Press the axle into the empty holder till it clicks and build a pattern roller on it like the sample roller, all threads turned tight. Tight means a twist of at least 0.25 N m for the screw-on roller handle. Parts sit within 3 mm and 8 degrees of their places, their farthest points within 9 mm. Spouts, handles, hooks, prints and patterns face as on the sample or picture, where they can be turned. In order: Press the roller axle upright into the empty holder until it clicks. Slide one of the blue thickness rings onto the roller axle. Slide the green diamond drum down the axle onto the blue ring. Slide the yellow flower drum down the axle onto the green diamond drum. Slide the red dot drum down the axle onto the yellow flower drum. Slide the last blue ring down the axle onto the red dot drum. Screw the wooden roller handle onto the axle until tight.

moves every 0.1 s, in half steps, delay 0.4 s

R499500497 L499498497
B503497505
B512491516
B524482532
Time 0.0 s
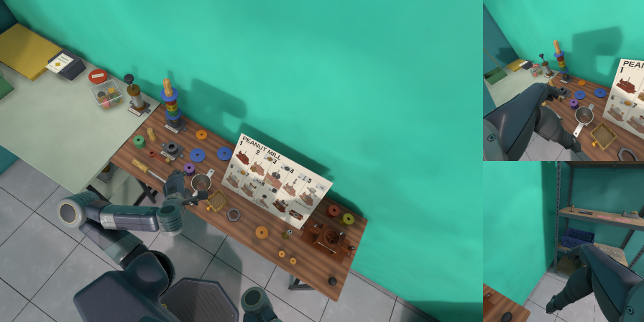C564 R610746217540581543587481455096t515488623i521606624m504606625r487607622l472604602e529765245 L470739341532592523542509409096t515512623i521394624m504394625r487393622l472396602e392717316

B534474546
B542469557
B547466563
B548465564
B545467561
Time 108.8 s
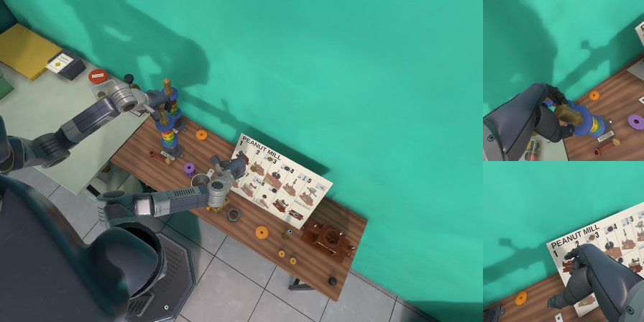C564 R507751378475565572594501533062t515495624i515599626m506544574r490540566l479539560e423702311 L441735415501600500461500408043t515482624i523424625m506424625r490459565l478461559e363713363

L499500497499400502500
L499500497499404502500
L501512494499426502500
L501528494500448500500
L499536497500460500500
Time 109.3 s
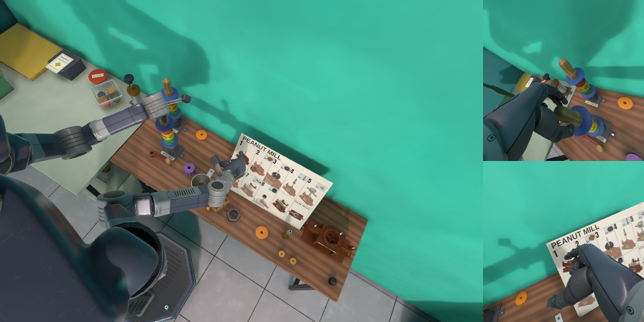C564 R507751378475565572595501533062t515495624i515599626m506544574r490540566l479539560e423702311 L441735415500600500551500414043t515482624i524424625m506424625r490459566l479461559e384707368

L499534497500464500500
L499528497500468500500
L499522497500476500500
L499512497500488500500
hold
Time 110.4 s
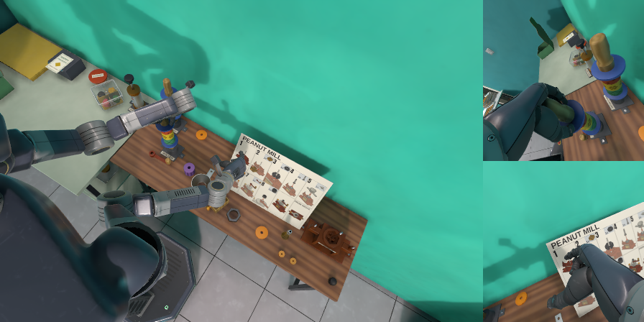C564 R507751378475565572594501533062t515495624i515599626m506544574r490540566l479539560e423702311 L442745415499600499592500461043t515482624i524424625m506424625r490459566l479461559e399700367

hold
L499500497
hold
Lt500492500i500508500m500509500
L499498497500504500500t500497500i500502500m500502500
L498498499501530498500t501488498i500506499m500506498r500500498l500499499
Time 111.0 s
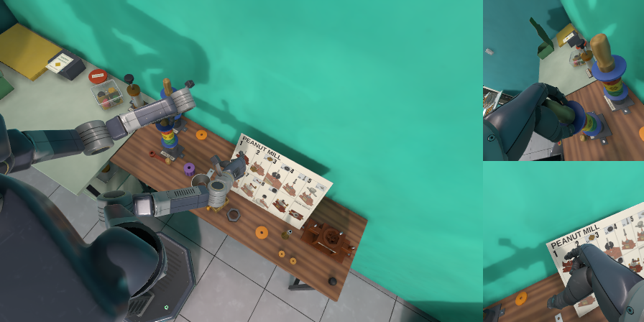C564 R507751378475565572594501533062t515495624i515599626m506544574r490540566l479539560e423702311 L441745415499600499592500461043t515482624i524424625m506424625r490459566l479461559e399700367

L498498499501572498500t500496500i500505500m500506500r500501500l500500501
L497500498500602500500t500502500i500504500m500505500l500500501
L497498498500610500500i500501500m500498500
L498500496500610500500t500489498i499503499m500502498r500500499l500500499
L499500497500610500500t501478495i499508498m500508497r500500497l501500497
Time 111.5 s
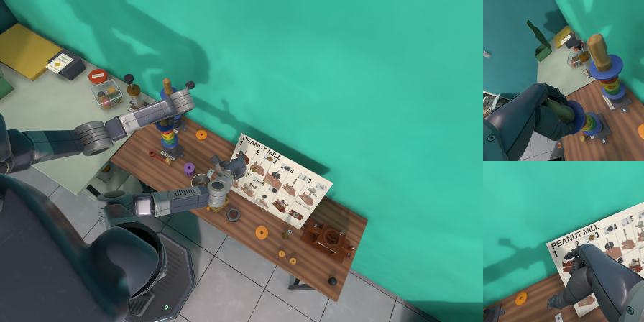C564 R507751378475565572594501533062t515495624i515599626m506544574r490540566l479539560e423702311 L442745415500600500584500446031t516476624i524430625m506430625r490459565l479461559e392705366

L499498497500610500500t502471491i499512497m500513496
L498498499501610498500i499513496r500500497l501499497e429518470
L500498500501610498500t502473491i498515496m499512496r500500497l501499497
L501498498501608498500r500500497
L501498498501608498500r500500497l500500498
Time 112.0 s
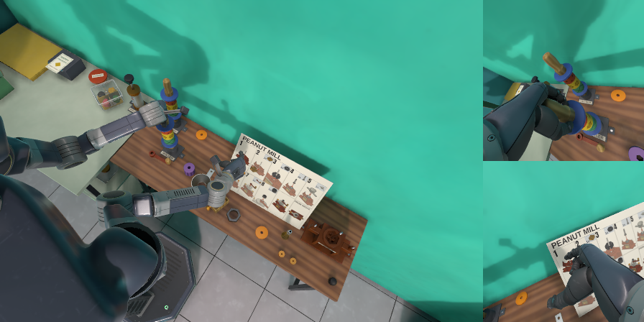C564 R507751378475565572594501533062t515495624i515599626m506544574r490540566l479539560e423702311 L441745415499600499498499400027t515475624i523432625m506433624r490460564l479461558e369716357

L498498499500608500500r500500497l500500498
L499498497500610500500
L499500497500612500500i498515495r500499498l500499498
L499500497500612500500
L499498497500610500500
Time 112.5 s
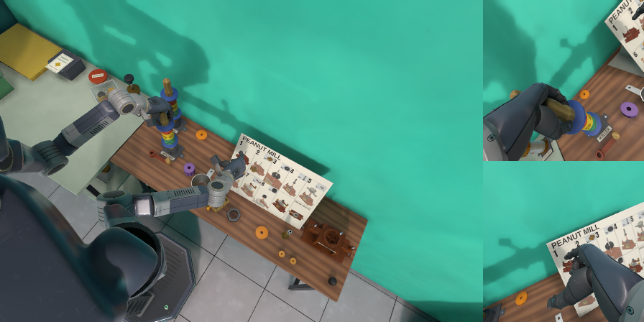C564 R507751378475565572594501533062t515495624i515599626m506544574r490540566l479539560e423702311 L441745415500600500414500449026t515474624i523433625m505434624r490460560l479460554e357714361

L499498497500612500500r499499499l500499499
L499498497499612502500
L499496497499590502500
L499496497499548502500r500498499
hold
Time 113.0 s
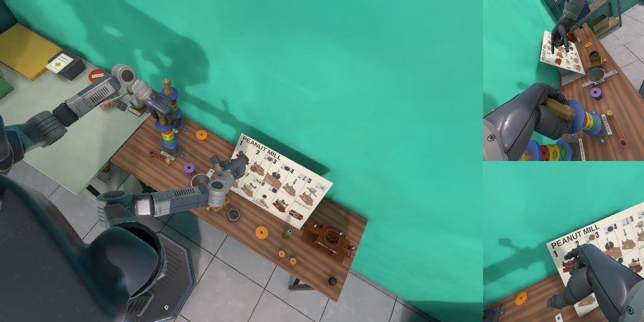C564 R507751378475565572595501533062t515495624i515599626m506544574r490540566l479539560e423702311 L441746415501600501412500548026t515474624i523432625m505434625r490459557l479459552e365697382

L498496496500502500500
hold
hold
L499496497501496503500t501485496i499509498m500507498e500494504
L499496497501486503500t500499500i500501500m500501500e487502501
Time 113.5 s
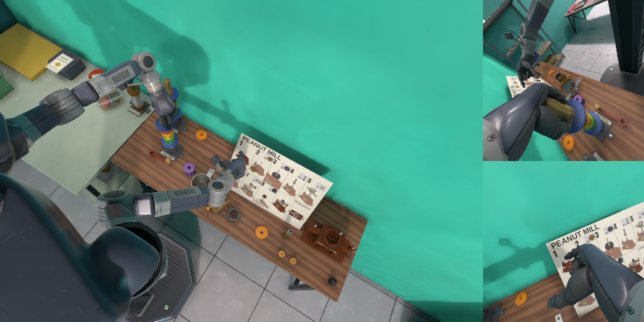C564 R507751378475565572595501533062t515495624i515599626m506544574r490540566l479539560e423702311 L441745415501600500448501585026t516473624i523432625m505434625r490457556l478458551e376689387

L498498496500450500500t500501500i500499500m500499500
L498500496500410500500t500502500i500497500m500497500
L495500497500392500500t500503500i500496500m500496500
L498498496500390500500t501507500i500493500m500493500r500501502l500501501e434564433
L500498496500390500500t500506500i500494500m501494500r500502504
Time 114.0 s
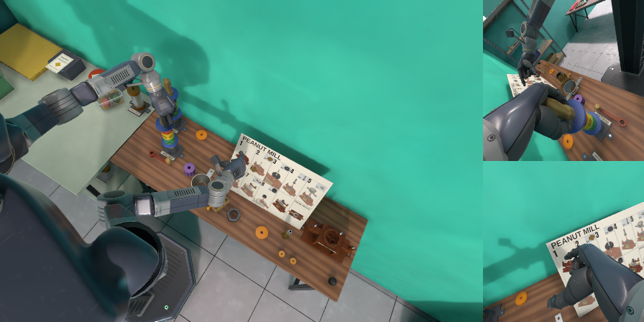C564 R507751378475565572595501533062t515495624i515599626m506544574r490540566l479539560e423702311 L442745415500600500440500580028t515475624i524431626m505433625r490457556l478458551e371692386

L503498495500390500500t500504500m501495500r500501503l501502505
L505498496500392500500i500500499m501498500r500501506l501501504
L503498495500394500500i500501500
L502498497500394500500m500501500r500501505l500500502
L500500496502394501500i500501500r500500502
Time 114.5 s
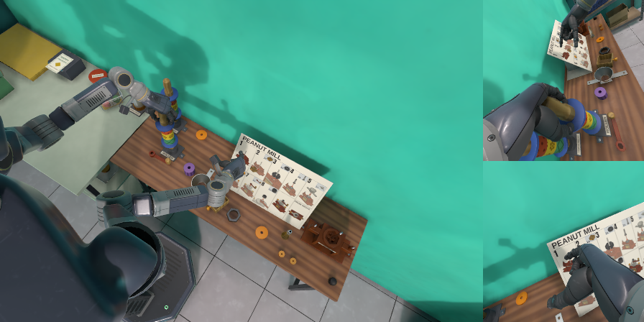C564 R507751378475565572594501533062t515495624i515599626m506544574r490540566l479539560e423702311 L441746415500600500400500493043t515482624i524423626m506425625r490459559l478459552e355710367

L500500496501394503500r500500502l500500502
L500500496499392502500e558490524
L501500498501388503500l500500502
L501500498501388503500
L501498498501388503500
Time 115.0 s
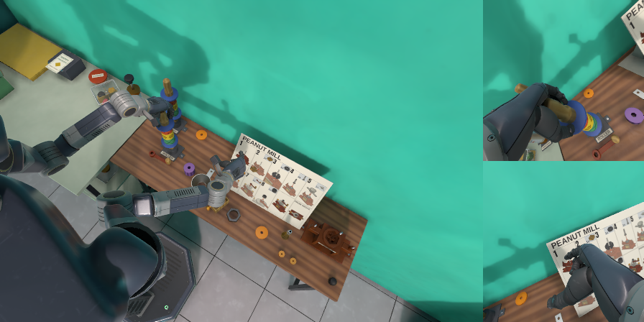C564 R507751378475565572595501533062t515495624i515599626m506544574r490540566l479539560e423702311 L441745415500600500452500412043t515483624i524424625m506424625r490460565l478461557e363717356

L500498496499388502500l501500501
L501498494499390502500e599446526
L500498496499394502500
L500496496500428500500
L499498494500470500500
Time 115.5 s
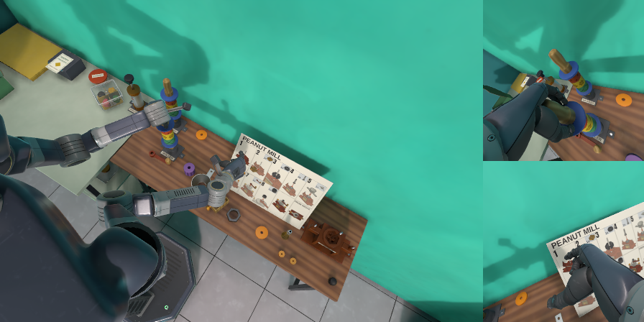C564 R507751378475565572595501533062t515495624i515599626m506544574r490540566l479539560e423702311 L441745416500600500551500414043t515483624i524425625m506424625r490460566l478461559e386709364

hold
L497498498
Lt500498500i500502500m500503500
L499498497500504500500t500489500i500510500m500510500
L501498498500510500500t500495499i500502500m500502499
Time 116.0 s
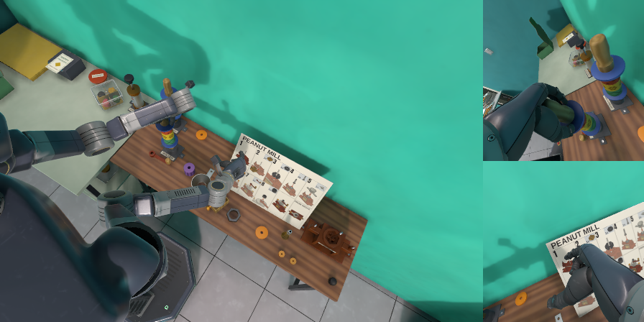C564 R507751378475565572595501533062t515495624i515599626m506544574r490540566l479539560e423702311 L441745415499600500593500462043t515483624i524425625m506424625r490460566l479461560e399701367

L498500499500544500500t500499500i500501500m500501500
L498500499500584500500t500501500i500502500m500501500
L497498498500606500500t501489498i499507499m500507499r500500499l500500499e409548488
L495498497500610500500t501477494i499512497m500512496r500500497l500500497
L498500496500610500500t502471491i499512497m500513495
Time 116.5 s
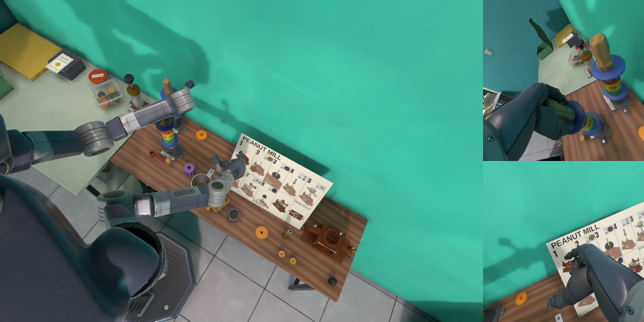C564 R507751378475565572595501533062t515495624i515599626m506544574r490540566l479539560e423702311 L442745415500600500589500455032t515476624i524430625m506429625r490460566l479461560e396703366

L499500497500610500500t501473491r500500497l501500497
L498498499500610500500i498513496m499513495r500500497l501499498e420524466
L498498499501610498500l501499498
L497498501501608498500r500500497l500500498
L496498500501606498500e452490517
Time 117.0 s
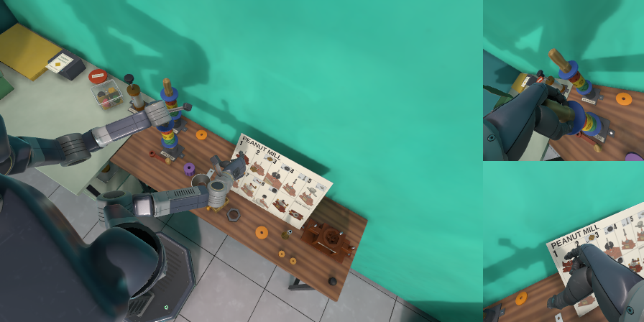C564 R507751378475565572594501533062t515495624i515599626m506544574r490540566l479539560e423702311 L441745415499600500512500401027t517474624i524433625m506432625r490460563l479460557e371715360

L496498502500606500500t499475492i498512497r500499497l500500498
L496498502498608499500
L496498502498610499500
L498500503498610499500t498475491r499499498l500499498
L498500503500610500500
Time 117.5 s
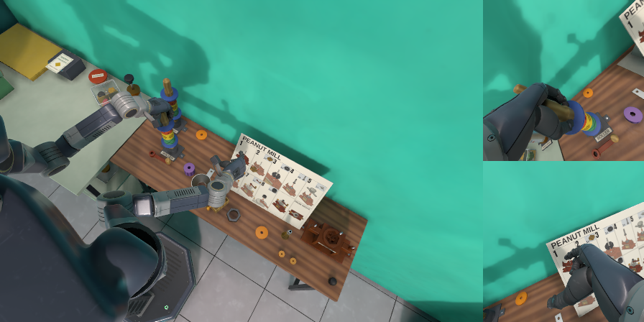C564 R507751378475565572594501533062t515495624i515599626m506544574r490540566l479539560e423702311 L441745414499600501422500438025t518473624i524434625m505432625r490460559l479460554e356714360

L499498502500612500500
L501498503498612499500t497476492r500498499l500499499
L501498503497610501500
L502496501498576499500
L503496499500532500500
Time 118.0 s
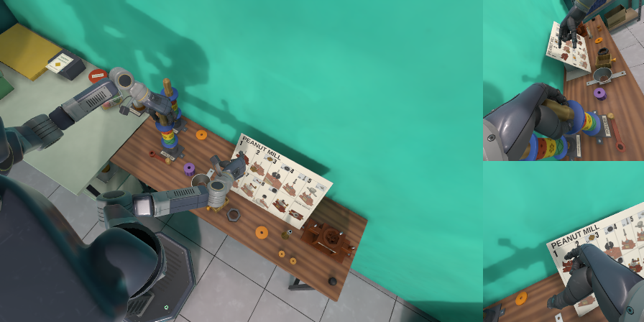C564 R507751378475565572595501533062t515495624i515599626m506544574r490540566l479539560e423702311 L441746414500600501406500535025t517473624i524434625m505432625r490458556l478459551e361699380

hold
hold
L503496499500496500500t497478493i499511497m500513496
L503496499500484500500t499490498i499505499m500506499
L502498501499446502500t501500500i500499500m500500499e453528485
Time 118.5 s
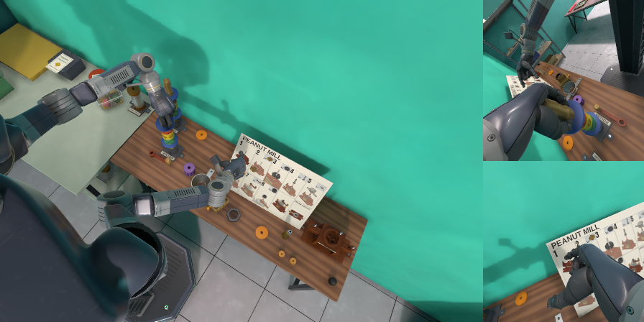C564 R507751378475565572594501533062t515495624i515599626m506544574r490540566l479539560e423702311 L441746415501600500448500586025t517473624i524434625m505432625r490457556l478458550e375688388

L502498501499410502500t501502500i499498500m500499500
L500498500500392500500t500503500i500497500m500497500
L500498500500386500500t499504500i500497500m500497500
L501498498500388500500t499506500i500494500m500494500r500501502l500501501
L502496497501390498500t499505500i499495500m501495500r500502506l501502505e471554430
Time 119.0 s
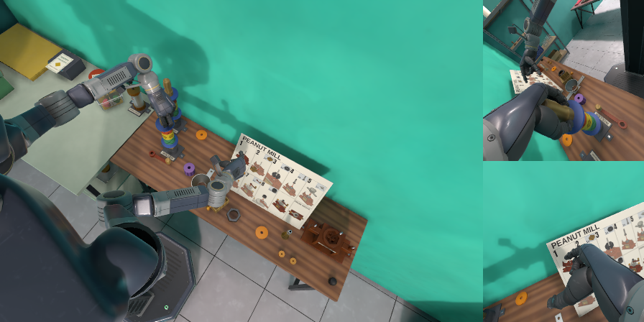C564 R507751378475565572594501533062t515495624i515599626m506544574r490540566l479539560e423702311 L441746415500600500428500569028t517474624i524432625m505430625r490457556l478458550e365695384

L503496495501392498500t499504500m501498500r500502504l500502504
L502496497501394498500t499502500i500499500r500503504l501502506
L502498497500394500500r500502504
L502498497499394502500l501500504
L501500498501392503500l500500502
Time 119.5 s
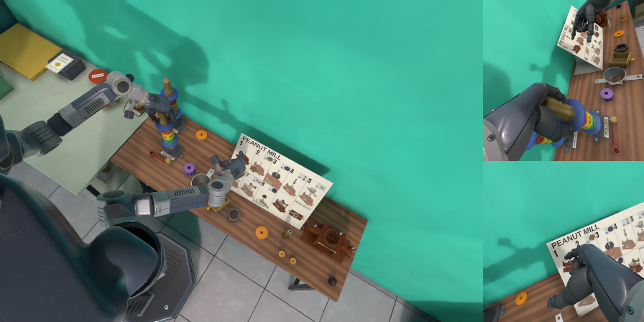C564 R507751378475565572594501533062t515495624i515599626m506544574r490540566l479539560e423702311 L441746415500600500404500473042t516481624i524425625m506424625r490458559l478460553e354712364

L500500500501390503500r500500502e562490522
L501500498501390503500
L501500498501390503500r500499501
L499500497499388502500r500499501
L499496497499388502500e600452532
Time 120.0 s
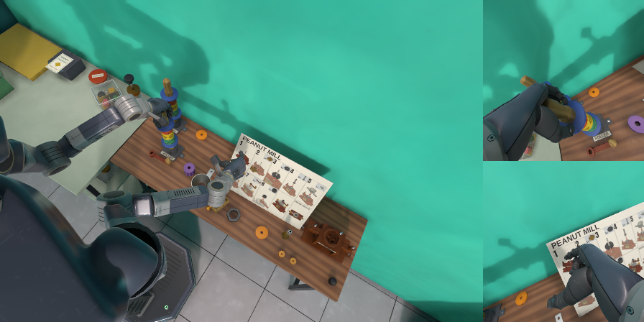C564 R507751378475565572595501533062t515495624i515599626m506544574r490540566l479539560e423702311 L441745415501600500471500404043t516482624i524424625m506424625r490461564l479461559e366716358

L500496496499390502500
L500496496499392502500
L501498494500426500500
L500498496502472501500
hold
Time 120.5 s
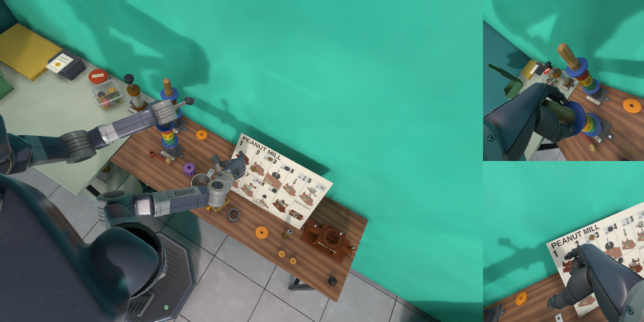C564 R507751378475565572595501533062t515495624i515599626m506544574r490540566l479539560e423702311 L441745415500600500568500426043t516482624i524424625m506424625r490460566l478461559e390706366

L497498498500500500500
L497498498
Lt499498500i500503500m500502500
L498498499500504500500t499490500i500511500m500510500
L498498499500510500500t500495500i500503500m500502500
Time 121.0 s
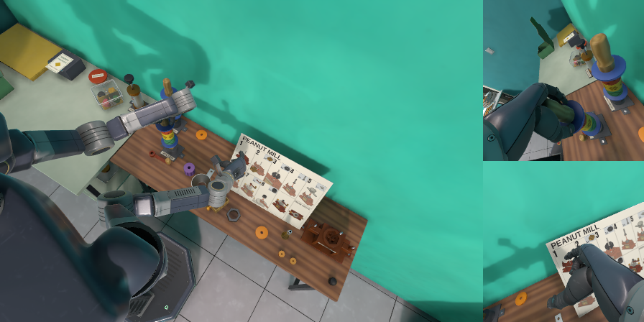C564 R507751378475565572595501533062t515495624i515599626m506544574r490540566l479539560e423702311 L441745415499600500592501462043t516482624i524424625m506424625r490460566l478461559e399700367

L498500499500544500500t500500501i500502500m500501500
L498500499500584500500t500501500i500502500m500502500e429542496
L497498498500604500500t501489498i499508499m500507499r500500499l501500499
L496498495500610500500t502477494i498513497m500512497r500500497l501500497
L498500496500610500500t503471491i498514496m500513495
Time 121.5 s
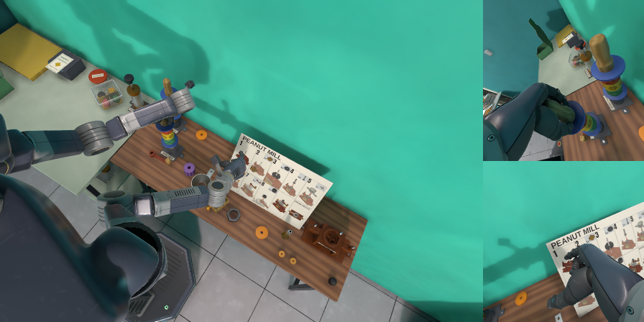C564 R507751378475565572595501533062t515495624i515599626m506544574r490540566l479539560e423702311 L442745415499600500589500455032t515477624i524430626m506429625r490460566l478461559e395703366

L499500497500610500500t502473491r500500497e410530470
L499498497500610500500t501472491i498516495m499513495r500500497l501499498
L498498499501610498500l501499498
L498498499501610498500r500500497l500499498
L498498499500606500500e452486517
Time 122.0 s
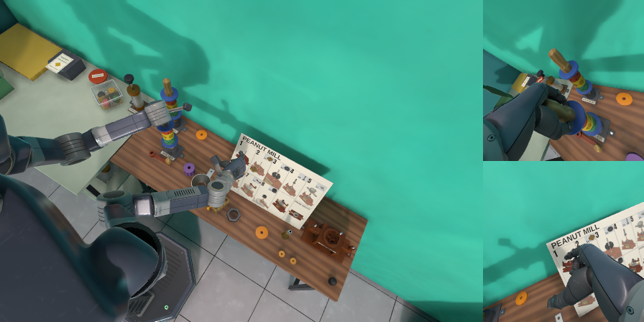C564 R507751378475565572594501533062t515495624i515599626m506544574r490540566l479539560e423702311 L441745415499600500512500401027t516475624i524433625m506433625r490460563l479461557e371714361

L498498499500606500500t502473491m500512495r500499497l500500498
L498498499498610499500
L497500501498610499500t502474492m500511496r500499498l500499498
L497500501498610499500
L497498501497610501500t502475492i498515496r499499498
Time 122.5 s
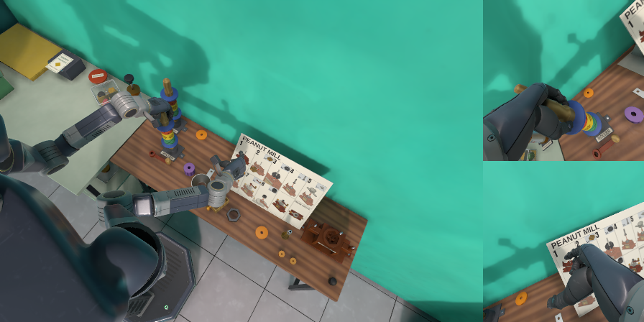C564 R507751378475565572594501533062t515495624i515599626m506544574r490540566l479539560e423702311 L441745415499600501422500438026t515474624i524433625m505434625r490460560l479460554e356714361

L497498501497612501500
L498498499498612499500t501476492r499499499l500499499
L498498499500610500500t501477493m501511496r500498499
L500496500500576500500t501478493i498514495m501510496
L500496500497532501500t501479494i498514496
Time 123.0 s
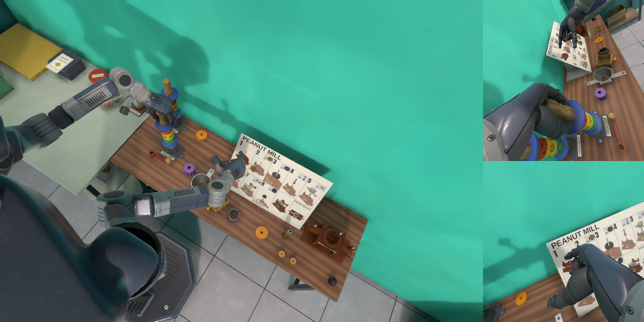C564 R507751378475565572595501533062t515495624i515599626m506544574r490540566l479539560e423702311 L441746415500600501406500535026t515474624i524433626m505434625r490458557l478459552e361698381

hold
Lt502478493
Lt502480494i498513496m500509496
L498496499502498501500t501491498i499506499m500504499
L499496497502492501500t500501500i500499500m500501500
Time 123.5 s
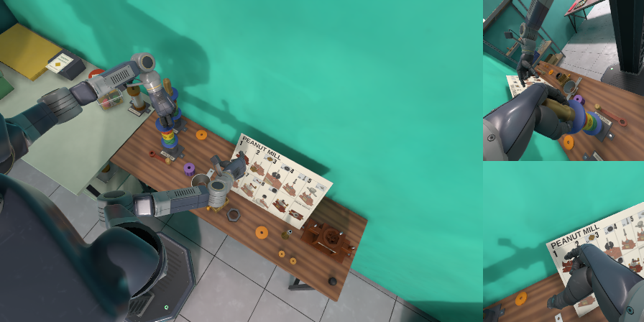C564 R507751378475565572595501533062t515495624i515599626m506544574r490540566l479539560e423702311 L441745415501600500448501585026t515474624i524433625m506433625r490457556l478458551e375687388

L498498499500460500500t500502500i500498500m500499500e460522492
L498498499500420500500t500503500i500497500m500497500
L497498498499396502500t500504500i500497500m500496500
L498498496500388500500t501507500i499493500m500493500r500501502l500501501
L500498496501388498500t501505500i499494499m500493499r500502506l501502505e442562431
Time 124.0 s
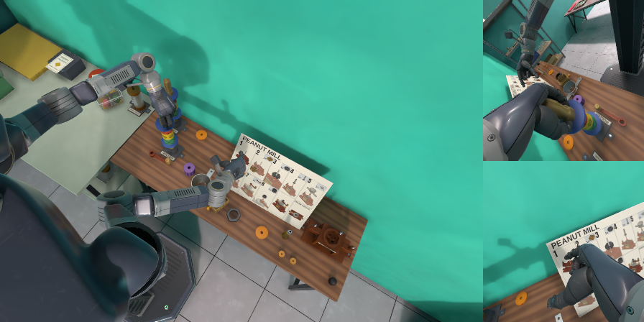C564 R507751378475565572595501533062t515495624i515599626m506544574r490540566l479539560e423702311 L441745415500600500443500582029t514476624i525432626m506432625r490457556l478458551e371690387

L503496495501390498500i499496499m500496500r500502504l500502504
L503496495500392500500i499499500m500499500r500503504l501502504
L505498496500394500500i500501500m500501500r500502504l500501504
L504498498500394500500l501501504
L500498496500394500500t500499500i500501500l500500503
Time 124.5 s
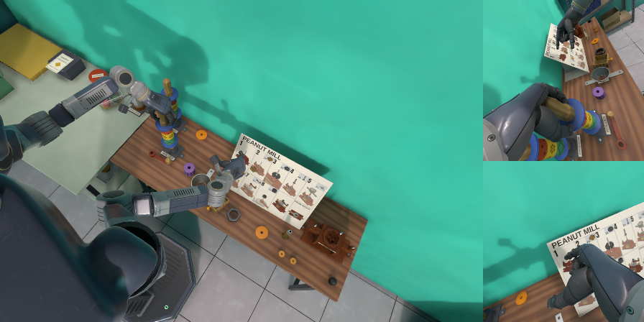C564 R507751378475565572594501533062t515495624i515599626m506544574r490540566l479539560e423702311 L441746415500600501400500499044t515482624i524424625m507423625r490458559l478460554e353707370

L499500497502394501500r500500502
L499502497501392503500e560496514
L499500497499390502500r500499501
L500498500501388503500r500499501l501500500
L501500498501388503500
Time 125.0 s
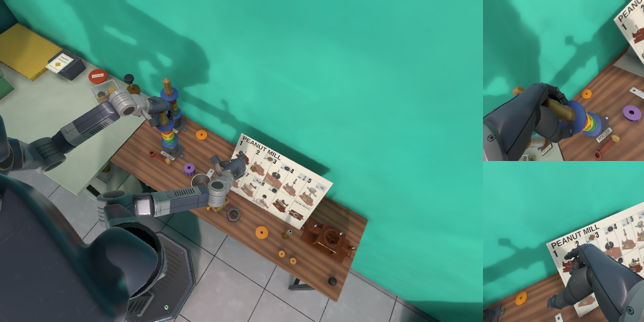C564 R507751378475565572595501533062t515495624i515599626m506544574r490540566l479539560e423702311 L441745415501600500447500415043t515482624i524424625m507424625r490461564l478461559e361716357

L502498497499388502500e601454535
L501498494499388502500
L500496496499390502500
L500498493499416502500
L499498494499458502500
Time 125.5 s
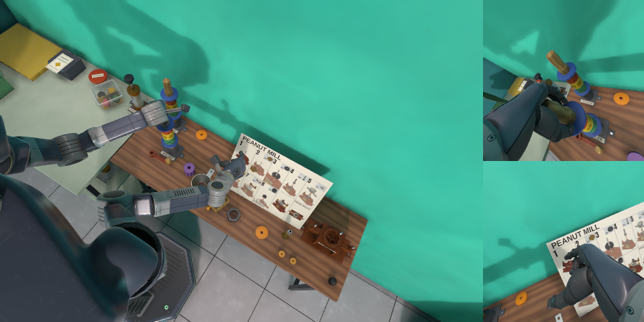C564 R507751378475565572595501533062t515495624i515599626m506544574r490540566l479539560e423702311 L441746415501600500545500411043t515482624i524424625m507424625r490460566l479461559e383709365

hold
hold
L498498499501506498500t500496500i500504500m500504500
L498498499501516498500t500490500i500511500m500511500
L498498499500552500500t500493499i500503499m500503499r500500499
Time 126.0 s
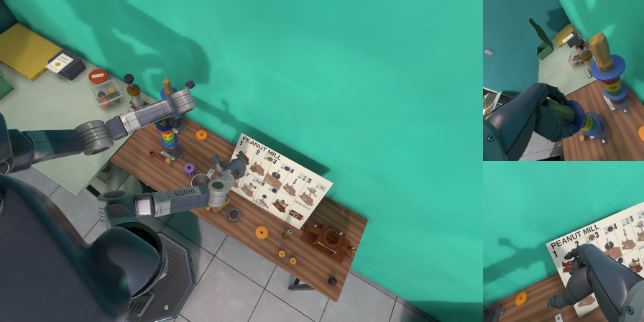C564 R507751378475565572595501533062t515495624i515599626m506544574r490540566l479539560e423702311 L441745415499600500593501462043t515482624i524424625m507424625r490460566l479461559e399700367

L499500497500590500500t500499500i500502500m500501500r499500500e425542496
L498500496500606500500t500498500i500502500m500501500
L495498497500610500500t500487497i499508499m499508499r500500499l500500499
L497498498500612500500t502476493i499513497m499512496r500500497l500500497
L499498497500612500500t502472491i498514496m499512496l501500497e410530470
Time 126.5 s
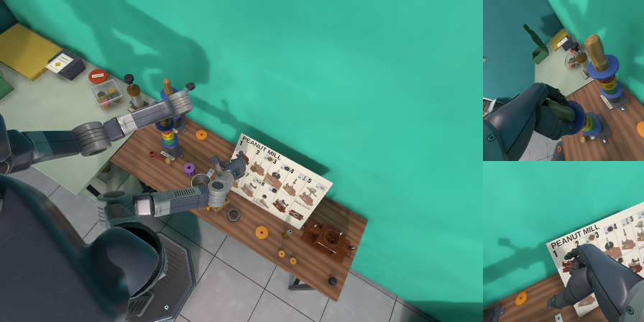C564 R507751378475565572595501533062t515495624i515599626m506544574r490540566l479539560e423702311 L442745415500600500579500438031t516476624i524431625m507430624r490460566l479461559e389706367

L499498497501610498500i498514496r500500497
L500498500501610498500t502473491i498516495m500511496r500500497l501499497
L498498499501608498500e443498497
L498498499501606498500r500500497
L500498500500606500500t502473491r500499497l500500498
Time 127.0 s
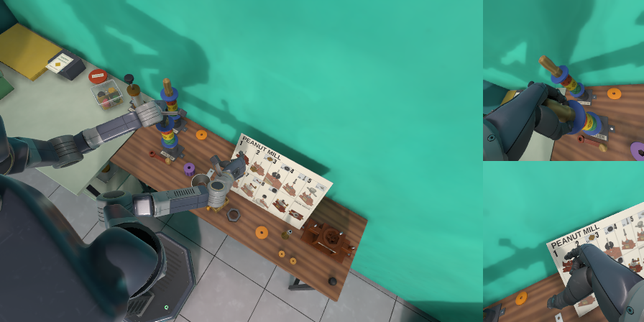C564 R507751378475565572594501533062t515495624i515599626m506544574r490540566l479539560e423702311 L441745415499600500487499401026t516474624i524432625m505434624r490460563l479461557e365715359

L500498500498606499500
L498498499498606499500r500499498l500500498
L498498499498608499500
L498498499498610499500
L498498499498612499500i497516495r500499499l500499499
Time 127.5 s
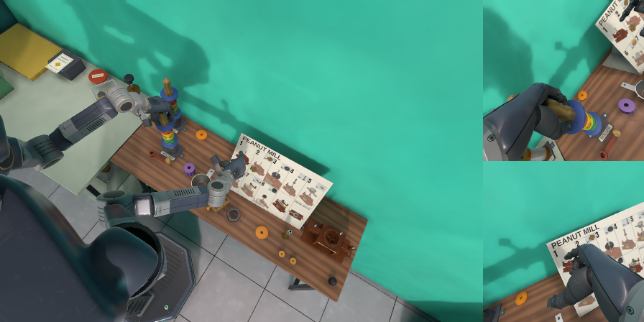C564 R507751378475565572594501533062t515495624i515599626m506544574r490540566l479539560e423702311 L441745415499600501409499458026t516474624i525433625m506434624r490460559l479460553e354710366

L498498499499612502500
L499498497499608502500
L499496497498574499500t502474491r499499499l500499499
hold
hold
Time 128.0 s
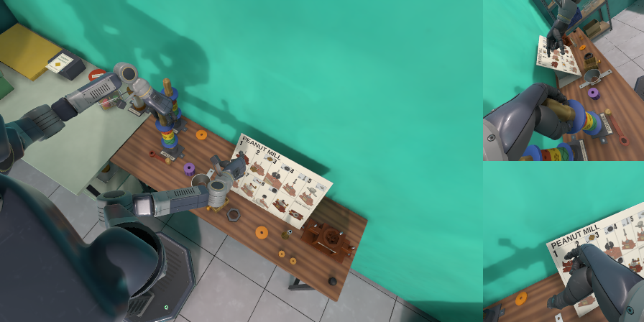C564 R507751378475565572595501533062t515495624i515599626m506544574r490540566l479539560e423702311 L441746415500600501417500556026t515474624i525433625m505433624r490459557l478459551e365694385

L498496499500500500500
hold
L499496497
hold
Lt502478493i497514496m500510497r500499500
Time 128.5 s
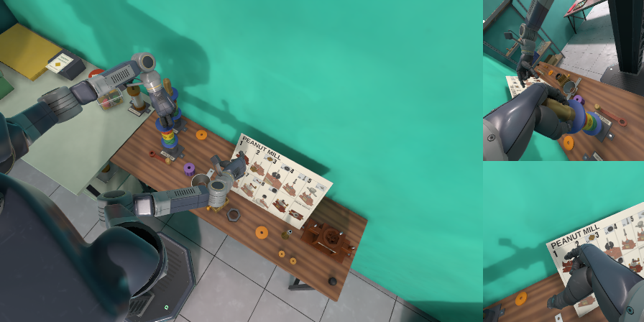C564 R507751378475565572594501533062t515495624i515599626m506544574r490540566l479539560e423702311 L441746415501600500448501585026t515474624i525433625m505433624r489458556l478458551e375687388

L499496497500498500500t501490498i499506499m500504499
L499496497500490500500t500501500i500499500m500499500r500501500
L498498499502456501500t500502500i500498500m500498500r500501500e456522491
L498500499502416501500t500503500i500497500m500497500
L496500495500396500500t500504500i500497500m500496500
L496498495500390500500t501507500i500494500m500493500r500501504l501502502
